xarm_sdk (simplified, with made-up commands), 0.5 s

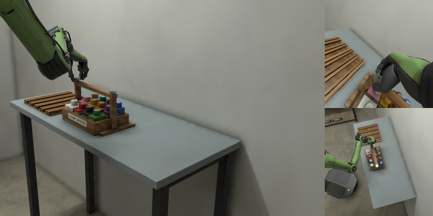R 479 -393 180, -2 -4 -100, 68 -73 1, 31, tips 15 22 124, 24 68 125, 6 68 124, -10 41 62. Base. Camera -1087 -492 557, 93 -18 -32, -17 -98 4
arm.set_servo_cartesian([479.0, -393.5, 179.9, 179.2, 2.7, 43.0])
arm.set_gripper_position(275)
arm.move_thumb(15.2, 22.0, 124.2)
arm.move_index(23.6, 68.1, 125.4)
arm.move_middle(6.2, 68.2, 124.4)
arm.move_ring(-10.2, 40.6, 62.0)
base.move(0.0, 0.0, 0.0)

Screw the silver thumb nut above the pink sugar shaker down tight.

arm.set_servo_cartesian([479.2, -390.7, 179.9, 177.6, 14.1, 64.5])
arm.set_gripper_position(281)
arm.move_thumb(15.3, 23.5, 124.1)
arm.move_index(23.6, 69.9, 125.0)
arm.move_middle(6.1, 69.6, 124.7)
arm.move_ring(-10.2, 39.8, 65.1)
base.move(0.1, 0.0, 0.0)
